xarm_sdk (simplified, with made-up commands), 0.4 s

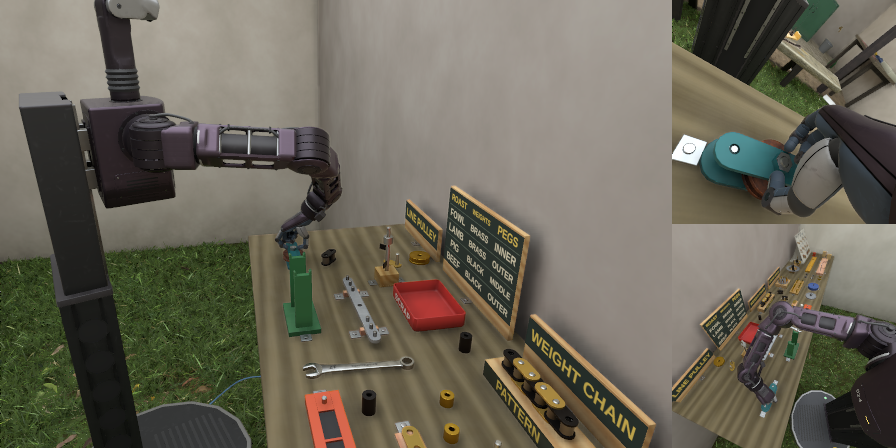R 414 -77 33, 0 -1 -100, -77 64 0, 14, tips 14 21 91, 14 58 91, 5 36 62, -8 34 55, -18 33 50. Base. Camera -120 -1154 593, 49 79 -37, 85 -53 0
arm.set_servo_cartesian([413.9, -77.0, 33.3, -179.8, -0.3, -129.6])
arm.set_gripper_position(148)
arm.move_thumb(14.4, 20.7, 90.5)
arm.move_index(14.1, 58.4, 91.5)
arm.move_middle(5.3, 36.2, 62.0)
arm.move_ring(-8.3, 34.3, 55.3)
arm.move_little(-18.0, 32.7, 49.9)
base.move(0.0, 0.0, 0.0)

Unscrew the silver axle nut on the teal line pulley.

arm.set_servo_cartesian([414.4, -77.3, 34.0, -180.0, 0.0, -169.3])
arm.set_gripper_position(72)
arm.move_thumb(14.4, 25.7, 90.5)
arm.move_index(14.1, 53.4, 91.5)
arm.move_middle(5.3, 36.3, 62.2)
arm.move_ring(-8.4, 34.3, 54.7)
arm.move_little(-17.4, 32.7, 49.4)
base.move(-0.1, -0.2, 0.0)
